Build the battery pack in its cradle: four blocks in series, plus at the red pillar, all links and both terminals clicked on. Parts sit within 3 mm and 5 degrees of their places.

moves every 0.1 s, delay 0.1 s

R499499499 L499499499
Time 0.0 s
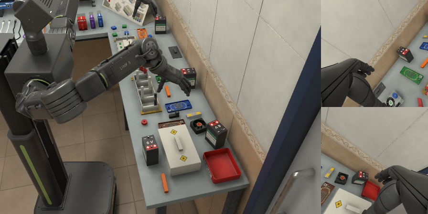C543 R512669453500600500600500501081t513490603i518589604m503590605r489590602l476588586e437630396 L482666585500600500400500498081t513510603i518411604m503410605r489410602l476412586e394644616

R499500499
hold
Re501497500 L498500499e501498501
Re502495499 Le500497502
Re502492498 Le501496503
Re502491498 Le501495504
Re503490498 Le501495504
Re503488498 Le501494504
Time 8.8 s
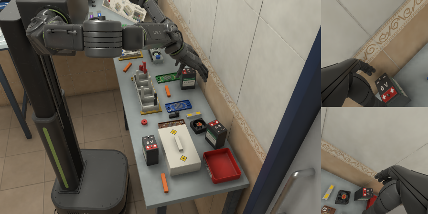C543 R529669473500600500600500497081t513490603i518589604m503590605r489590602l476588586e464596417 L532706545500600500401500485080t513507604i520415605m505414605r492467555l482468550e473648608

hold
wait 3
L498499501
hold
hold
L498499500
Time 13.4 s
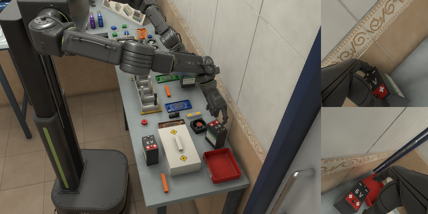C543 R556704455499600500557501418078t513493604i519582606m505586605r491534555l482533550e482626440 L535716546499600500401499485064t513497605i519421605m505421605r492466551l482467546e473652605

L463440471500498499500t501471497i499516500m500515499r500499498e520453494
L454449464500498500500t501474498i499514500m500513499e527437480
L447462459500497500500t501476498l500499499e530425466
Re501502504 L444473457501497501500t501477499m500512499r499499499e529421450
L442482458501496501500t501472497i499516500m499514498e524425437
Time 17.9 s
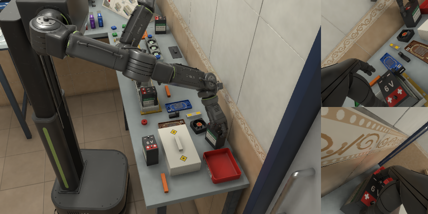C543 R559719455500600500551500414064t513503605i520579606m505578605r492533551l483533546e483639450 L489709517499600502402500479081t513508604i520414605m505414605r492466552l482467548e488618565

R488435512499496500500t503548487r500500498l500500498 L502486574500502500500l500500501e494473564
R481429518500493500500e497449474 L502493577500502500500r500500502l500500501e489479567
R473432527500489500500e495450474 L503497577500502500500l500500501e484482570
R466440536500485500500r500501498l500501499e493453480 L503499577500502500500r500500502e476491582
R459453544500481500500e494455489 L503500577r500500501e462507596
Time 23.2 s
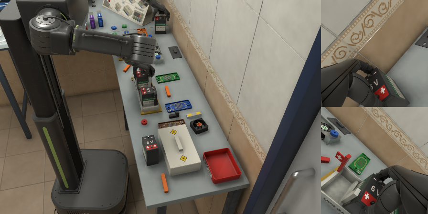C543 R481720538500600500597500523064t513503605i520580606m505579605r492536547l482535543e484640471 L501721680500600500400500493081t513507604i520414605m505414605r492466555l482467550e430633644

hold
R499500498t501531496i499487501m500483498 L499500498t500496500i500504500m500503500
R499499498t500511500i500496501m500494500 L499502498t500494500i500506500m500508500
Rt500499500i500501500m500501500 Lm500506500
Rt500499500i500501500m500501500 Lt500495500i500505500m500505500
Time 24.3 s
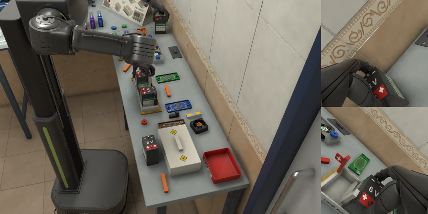C543 R481716538500600500597500524081t513493604i520588605m506585606r492534549l482534544e485637469 L501721680500600500400500493064t513498605i520422605m505422605r492466553l482467548e430633644

R503464463500484500500t499501500i499499500r500500502e504459455 L499471496500502500500t504452487r500500498
R505478444500476500500i499497501r500500502l500500501e498461434 L497454492500504500500r500500498l500500498
R505490430500471500500l500500501 L495440482500511500500
R504495424500468500500e476476405 L492432471500517500500t503453488r500500498l500500498e476486505
R504497422500467500500r500500503l501499503e461485400 L490437458500526500500t502456490i499525498m500524495r500500498e465485504
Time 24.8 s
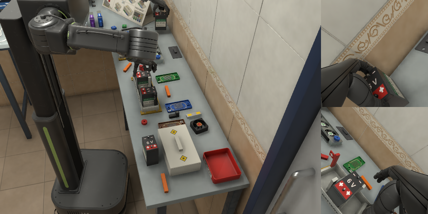C543 R483706524500600500589500545080t513493604i520587605m506586606r492534553l482533547e485624451 L501711678500600500400500497064t513498605i519421605m505422605r492466551l482467546e424628646

R505498423500466500500e450489403 L489448449500533500500t501462494i499521500m500520497r500500498l500499498e471488503
R506499424500466500500l500500501e444486415 L488464443500538499500t501467496i500518500m500518498r500499498e479492502
R506499426500467500500l500500501e447478434 L488476442500539499500t501470497i500517500m500517498
R504499437501472500500e459473457 L489486449499535500500t501464494i499521499m500520497l500499499
R504498449501478500500e469478472 L491492457499529500500t502459492i499523499m500522496r499499499
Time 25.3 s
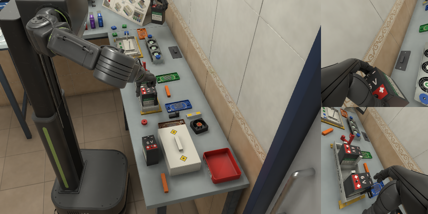C543 R486706491500600499557501582080t512493604i519586605m506586606r492534556l482533550e463616411 L497693657500600501410500543064t513498605i520422605m505421606r492466548l482466543e411623647

R504498459500482500500e475487479 L492495465499524500500t502458492
R505499463500484500500e476495480 L494497468499521500500t502460492
R505499463500484500500e476501481 L494496469499521500500t502461493i498521499m499521496r500499500
R504499461500483499500e471510478 L493496467500521500500
R503499460501482500500e466522476 L492496466500522500500t502462494m499520497
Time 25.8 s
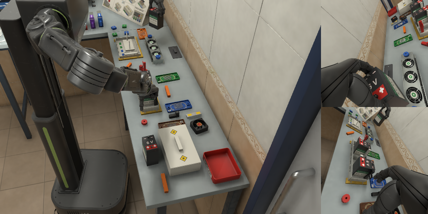C543 R487706476499600499537501593080t512493604i519586605m506586606r492534556l482532550e455613404 L495693645500600500426500568064t512498605i520422605m506422605r491465547l482465543e412623647

R502499458501480500500e464529476 L492496464500523500500
R503498449501476500500e465530480 L491496457499528500500t502463494i499520499e506500500
R504498438501472500500 L490495449499533500500e515501499
R505498430501469500500 L488496442499538500500
R505499428502468500500 L487496440500540500500
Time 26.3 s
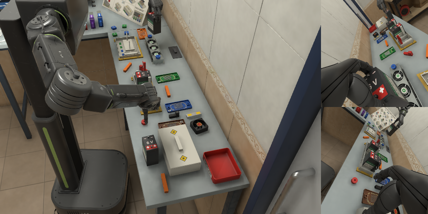C543 R490705455500600498505502600080t512493604i519586605m506586606r492534556l482532550e439624394 L492692628500600500458500591064t513498605i520422605m505422605r492464547l482465543e416624647

R505499437501471500500 L487496439500541500500t502464495m500519497
R504500450501477500500 L487496438500541500500
R502501469500485500500 L487496438499541500500t502465495i499519500
R500501484 L487496439499541500500
L487496439499541500500
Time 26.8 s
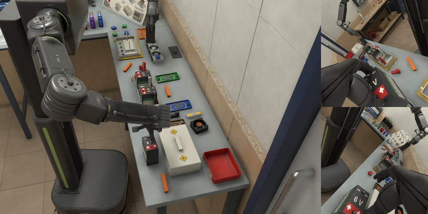C543 R492705434500600501474499596080t512493604i519586605m506586606r492534556l482532550e439625394 L488692604500600500513500599064t513498605i520422605m505422605r492464547l482465543e427625646

L487496439500541500500
L486496439500541501500t503464494i499520499
L486496439500541500500e555503477
L487496439499541500500e560494471
L487496439499541500500e564485464
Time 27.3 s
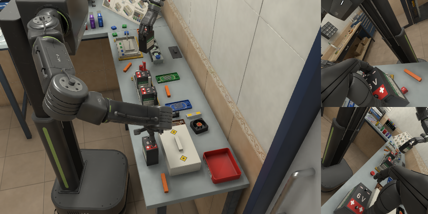C543 R492706433500600500472500596080t512493604i519586605m506586606r492534556l482532550e439625394 L483691580500600500564500577064t513498605i520422605m506422605r492464547l482465543e447627639

L487496440500541500500t502465495i498519500m499518497e567479455
Re503499501 L487496442500540500500t502467496i498518500e565475448
L488496451500534500500t501468496m500517498e554475449
L490496461500527500500t501469496i499518500e542478454
L493497476500517500500t501468496e525485470
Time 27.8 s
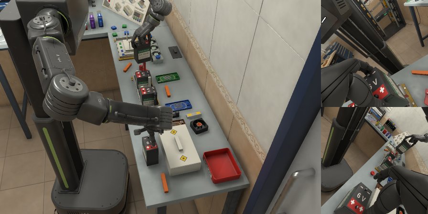C543 R492706433500600500472500596080t512493604i519586605m506586606r492534556l482532550e439625394 L479691557500600500594500533064t513498605i519422605m505422605r492464547l482465543e470619620

Re502498501 Le513492483
hold
hold
hold
hold
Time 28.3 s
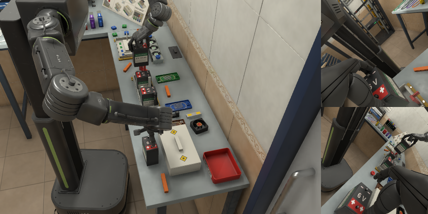C543 R492706433500600500472500596080t512493604i519586605m506586606r492534556l482532550e440625394 L478691553500600500597500523064t513498605i520422605m506422605r492464547l482465543e473617616

R499499500
hold
L499497502
L499498503
R499499502
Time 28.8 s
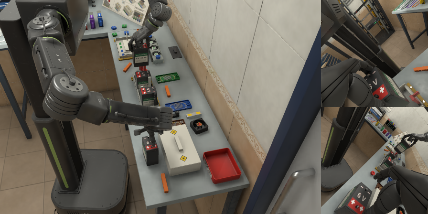C543 R492706433500600500472500596080t512493604i519586605m506586606r492534556l482532550e440625394 L478691553500600500597500523064t513498605i520422605m506422605r492464547l482465543e473617616

hold
hold
hold
R498507501 L498504500
R497515502 L498513500500499500500
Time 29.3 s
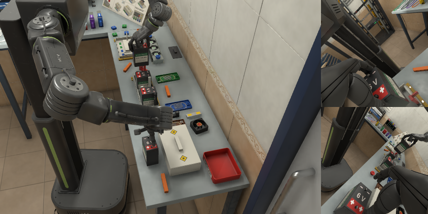C543 R492706433500600500472500596080t512493604i519586605m506586606r492534556l482532550e440625395 L478691553500600500597500523064t513498605i520422605m506422605r492464547l482465543e473617616

R497527503 L498525500
R498534502 L499536500e507517492
R499535502e515514509 L499545500e508523489
R498529501 L499549500e508525487
R498519500 L498548501e506527488
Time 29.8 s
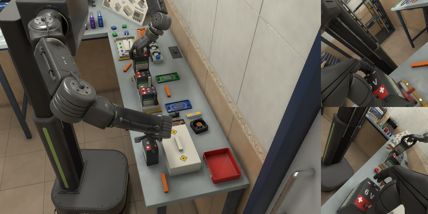C543 R492718434500600500472500596080t512493604i519586605m506586606r492534556l482532550e444630397 L478706553499600500597501524064t513498605i520422605m506422605r492464547l482465543e476625613

L498544501e505526488
L497533501e504519490
L498523501t500468496i500518500
R499499501 L498512500
hold
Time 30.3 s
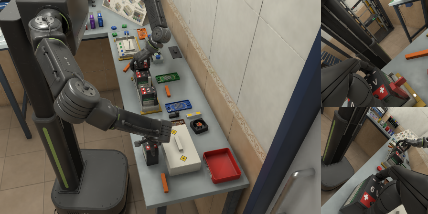C543 R492721434500600500472500596080t512493604i519586605m506586606r492534556l482532550e445631397 L478720553499600500597501524064t513498605i520422605m506422605r492464547l482465543e477632610

R499499501
hold
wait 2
R499501500t500504500i500498500m500498500 L499499500t501476499i499513501m499513499
R499503500t500506500i500492500m500492500 Lt500492501i499504501m500505500
Rt500506500i500490500m500490500 Lt500501500i500499500m500499500
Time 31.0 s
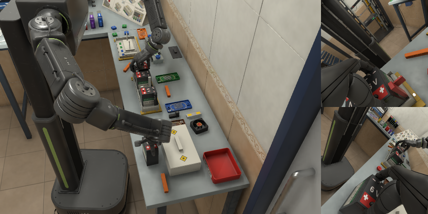C543 R492721434500600500472500596077t512495604i519584606m506585606r492534556l482532550e445631398 L478721553500600500597500524065t513499605i521421605m506421606r492464547l482465543e477633609

Rt500505500i501496500m500496500 Lt500501500i500499500
Rt500502500i500501500 L500499501t499501500i500498500m500498500
Rt501520500i500492501m500492499r500500498l500501499 L500498501t499502500i500498500m500498500
Rt502538496i499481501m499482498l501500498 L499490502t499506500i500495500m500494500r500501501l500501501
R499499501t503550488i498473498m499475495r500500497 L497480504500502500500i499494500m500494500r500502503
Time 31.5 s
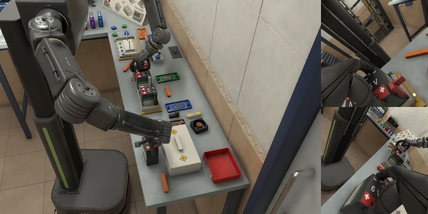C543 R492722434500600500472500596067t513500604i520580605m506579605r492534555l482533550e446631398 L478720553500600500597500524071t513501605i521418605m506419606r492464547l482465543e477633609

R499493501t503548489i498474499l501500498 L491468512500507500500i499496500m499496500r500502505l500502504
R499485502t504548488i498473498m499475495r500500498l501500498 L484461522500512500500i499500500m499500500r500500504l500501503
R499468504t504546488i499475498r500500498l500500498 L479465531500517500500r500500503l501502503e486474523
R498451508500498500500t503545489m500476496r500500498l500500498 L474474537500520500500i500501500l501500504
R497439515500494500500t503544490i499476499m500477496r500500498l500500498 L472485541500522500500r500500502
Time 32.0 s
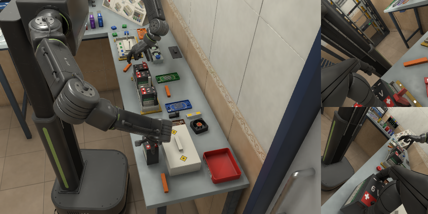C543 R492717434500600500472500596064t513502605i519578605m505578605r492534552l483533547e443628396 L474708560500600500599500511080t512507604i520414605m505414606r492466552l482467547e472624618

R496431523500489500500t502540492i499479499m500480497r499500498e494476495 L471493542500523500500
R496433535500483500500t502534495i499482500m499483498r499500498l500500498e506478503 L471499542500524500500r500500502l500500501
R496440546500478500500t501529497i499485500m499485498r500500498e518478509 L472505542500524501500
R496454558500473500500t501526498i499486501m500486499r500501498l500501499 L473514541501523501500
R495466566500469500500t501525498i499486500l500501499 L474522539501521500500r500500501
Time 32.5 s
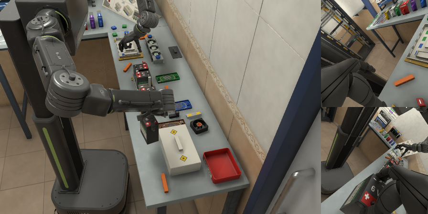C543 R491693446500600500454500589064t513502605i520579605m505579605r492534549l482533544e445620397 L463707575500600499598500480080t512507604i520414605m505414606r492466555l482467550e464622626

R494479572500466501500t501524499m500487499 L480528530501517500500
R493488574500464501500t501531497i499483500m499484498r500501499l500501499e559492546 L486528520500511500500
R493494576500463501500t502537494i499481499m499481497e561494555 L492521510e504508496
R493497575500463500500t502539493i499480499m499481497r500501499e560489564 Le504505497
R493498575501463500500t502540493m500480497l500501500e555488572
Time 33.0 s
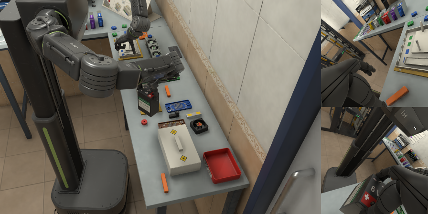C543 R490687471500600499421500562064t513501605i520578605m505578605r492535547l482534543e462617409 L457716585500600500593500463080t512507604i520414605m505414606r492466555l482467550e463626628

R492498575501464500500t502538494m500481497e550486581
R492498575501464500500t502536495i499481500e542488585
R492499575501464500500t502535495i499482500m499482498e534489591
R493501575501464500500t502534495m499483498e526497595
R493503572501465499500e516497594
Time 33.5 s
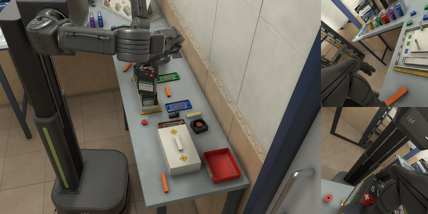C543 R487687503499600499401499511064t512502605i520578605m506578605r492536547l482535543e484612448 L457717585500600500593500462080t512507604i520414605m505414606r492466556l482467550e463626628

R493507560501470499500t502535495m500482498e508500584
R494509544501478499500e502500567
R495507525501487499500e499499542
R497503511e499500522
Re499500510
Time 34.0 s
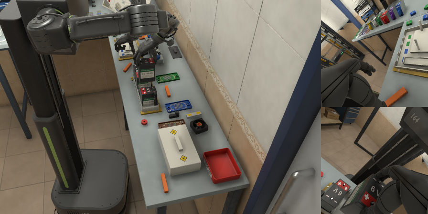C543 R486691524500600499403500478064t512502605i520578605m506578606r492536547l482535543e485612472 L457717585500600500593500462080t512507604i520414605m505414606r492466556l482467550e463626627

R499498499500499500500
hold
hold
hold
R497504499 Lt500497500i500503500m500502499
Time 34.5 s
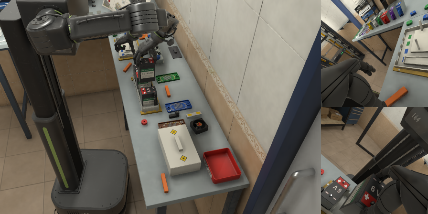C543 R486691524500600499403499476064t513502605i520578605m506578606r492536547l482535543e485612473 L457717585500600500593500462080t512507604i520414605m505414606r492466556l482467550e463626628

R496512499e502517498 Lt500491500i500509500m500507499
R496525499e502528497 Lt500488500i500512500m500511500
R497535499e502538499 Lt500489500i500512500m500513500e501500499
R497544499e500543502 Lt500489500i500512500m500512500
R498549499e498548505 L499500499t500488500i500512500m500512500
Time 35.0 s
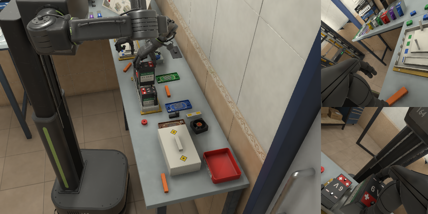C543 R485700524499600500403499476064t513502605i520578605m506578606r492536547l482535543e486623472 L457717585500600500593500462054t512494605i520428605m505427605r492466556l482467550e463626628

R498548499e496547506 L499505499t500489500i500511500m500512500
R498544499 L500510498t500491500i500505500m500505500
R498533499 L500514497t500497500i500504500m500505500
R498523499t503535495i498481500m499481497 L501516496t500501500i500501500m500501500
R499512499 L500516497t501490498i500507499m500507499r500500499l500500499
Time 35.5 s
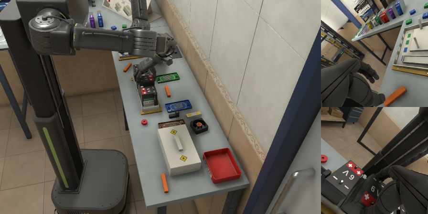C543 R485718524499600499403499476064t513502605i520578605m506578606r492536547l482535543e484638475 L457720585500600500593500462030t512482605i520440605m505439605r492466556l482467550e465628626

L500517498501500500500t500498500i500501500m500501500r500501500l501500500
L499517498t501489498i500505499m500505499r500500499l500500499
L499517499t500503500i500497500m500498500r500500501l500500501
Rt502536494i499480499 L499517499
L499517499m500497501
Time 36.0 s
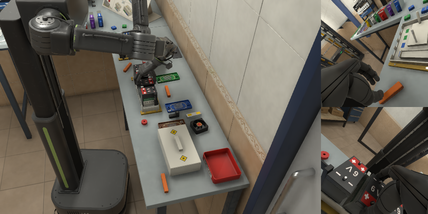C543 R485721524500600500403500476064t513502605i519578605m506578605r492536547l482535543e484639475 L457727584500600501593500462021t513476604i520443605m505443605r492466555l482467550e467633623

L499517499t500503501
Rt501533495i498481500m500482497 L499517500
Rt501529497i499484500m500485498 L499517500
Rt501525498i499486501m500487499 L499517499
Rt500522499i499488501m500488499 L499516499e505508492
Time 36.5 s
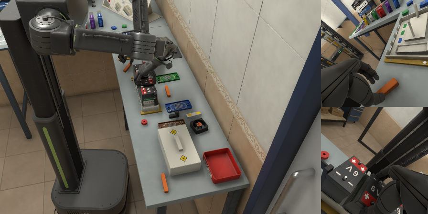C543 R485721524500600500403500476064t513502605i519579605m506579605r492536547l482535543e484639475 L457734584500600501593501462028t513481605i520441605m505441605r492466556l482467550e468636621

Rt500521499 L499515499
Rt500522499i499486501 L499511499
Rt500526498i499484500m499485498
Rt501530497i499483500m499484498
Rt501537494i498479499m499480497
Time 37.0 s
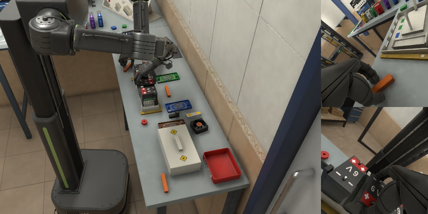C543 R485721524500600500403500476064t513502604i520579605m506579605r492536547l482535543e484639475 L457739584500600501593500462028t513481605i520441605m505441605r492466556l482467550e469640618

Rt501536494m500481497
Rt501535495i498481500
Rt501532496i499482500m500483498
Rt501528497i499485500m500485498
Rt500526498m500486499 L500499499
Rt500525498i499486500
Rt500524499m499487499
hold
Rt500523499
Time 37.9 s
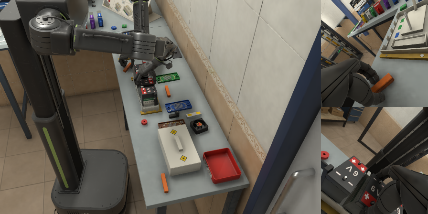C543 R485721524500600500403500476065t513501605i520579605m506579605r492536547l482535543e484639475 L458739584500600500593500462028t513481605i520441605m505441605r492466556l482467550e469639618

Rt501532496i498482500m500483498
Rt502538494i498479500m500480497
Rt502539493m500479497
Rt502538494m499480497e500497503
Rt501537494e501490508
R498499499e502482515
R498500499t501530496i499483500m500484498e501479517 L499500499t500496500i500501501m500503500
R499500499t500512500i500494501m500494500 L499501499t500494500i500504501m500505500
R499499499t500499500i500501500m500501500 L499503499t500494500i500505500m500505500e497506501
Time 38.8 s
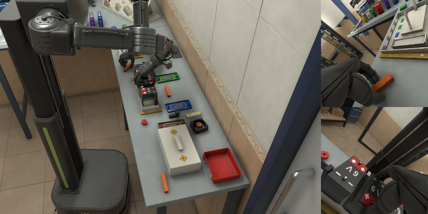C543 R485721524500600500403500476064t513502605i519579605m506579605r492536547l482535543e484634478 L458739584500600501593500462027t513480605i520441605m505441605r492466556l482467550e469640618

Rt500499500i500501500m500501500 Lt500495500i500507500m500505500
Rt500499500i500502500m500502500 Lt501490497i499506498m500505498r500500499l500500499
Rt500499500i500502500m500502500 Lt500498500i500502500m500502500
R499498499t500495500i499505500m500505500r500500501l500500501 Li500501500m500501500
R499489499500501500500t499493500i500505500m500505500r500500503l500498502e501497493 L499494499t500496499i500503499m500502499
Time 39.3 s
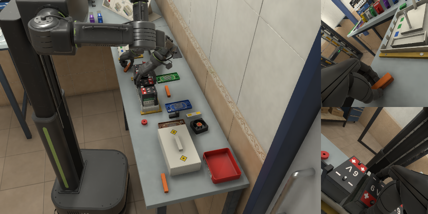C543 R485721524500600500403500476071t513499604i520583605m506582605r492536547l482535543e484632479 L458740584500600500593500462013t513473604i520447605m505447605r492466555l482467550e468641619

R499477500500502500500m499503500r500499503l501497503e503495488 L499487497500498500500t501486495i499507497m500506497r500500498l501500498
R501459503500507500500t500498500i501500500r500498505l500499503e504490477 L500473494500492500500t501484494i499507497m500507497
R503445507500513500500i500498500r500499503l500500502 L502459490500486500500t501488496i499506499m500505498r500500497
R506441512500522500500i500499500r500500503l500500502 L504448487500481500500t501487495i499507498m499507497l501500498
R508446517500531500500r500500503 L505443484500478500500t501486495i499508498r500500498
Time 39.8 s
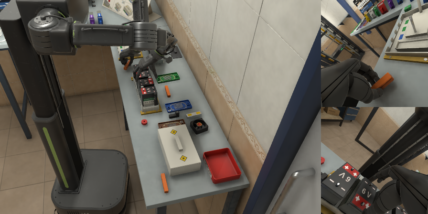C543 R486708526500600500401500485080t513493604i520585605m505586606r492534552l482533547e486626472 L458731582500600500596500471011t513471604i520448605m506448605r492466553l482467548e466635623

R510458521500537500500r500500502e502481486 L505442483500476500500t501488496i499507498m499507498r500500498l500500498
R511470523501540500500r500500502l500500501 L505442482500474500500t501489496m500506498r500500498l500500498
R511481524501540500500r500500501l500500501 L505443482500474500500t501489497i499506498r500500498
R511489524501541500500l500500501e500506487 L505445483500474500500t501491497i499505498m500504498r500500498l500500498e484476516
R511494523501541500500l501500502e500512485 L504452485499478500500t501493498i499504499r500499498
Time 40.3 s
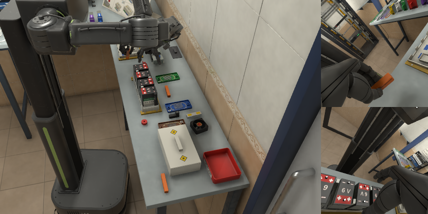C543 R490694535500600500406500534080t513493604i520586605m505586606r492534555l482533548e486621467 L461709576500600500600499504011t513472604i520449605m505448605r492467550l482467545e459625631

R512497522501541500500 L503461487499482500500t501494498i500503499m500503499l500499499
R512499520501541500500 L502474491500488501500
R512499518501541500500 Lr499499500
R512500515501541500500e500487493 Lt501492498l500499500e499499500
R511500513501541500500e500485495 L499498499500499500500t501490497i499504499m499504498r500499499
